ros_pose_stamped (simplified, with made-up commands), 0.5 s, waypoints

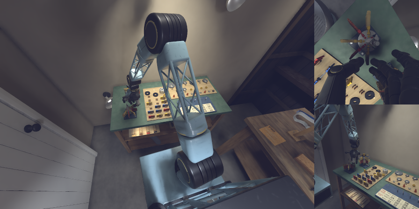R 676 226 110, 3 18 -98, 78 62 13, 17, tips 0 -19 176, 30 79 178, 0 21 178, -30 19 178. Camera 13 184 904, 60 -16 -79, -26 -96 0
pose: {position: {x: 0.6764, y: 0.2262, z: 0.1096}, orientation: {x: -0.429, y: -0.899, z: -0.087, w: 0.026}}
gripper: {position: 0.0167}
thumb: {thumb_x: 0.0000, thumb_y: -0.0192, thumb_z: 0.1758}
index: {index_x: 0.0303, index_y: 0.0788, index_z: 0.1780}
middle: {middle_x: 0.0000, middle_y: 0.0208, middle_z: 0.1776}
ring: {ring_x: -0.0303, ring_y: 0.0187, ring_z: 0.1777}

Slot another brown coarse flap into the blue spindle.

pose: {position: {x: 0.6101, y: 0.1474, z: 0.1378}, orientation: {x: -0.604, y: -0.793, z: -0.080, w: 0.014}}
gripper: {position: 0.0164}
thumb: {thumb_x: 0.0000, thumb_y: -0.0190, thumb_z: 0.1758}
index: {index_x: 0.0303, index_y: 0.0795, index_z: 0.1781}
ring: {ring_x: -0.0303, ring_y: 0.0191, ring_z: 0.1779}
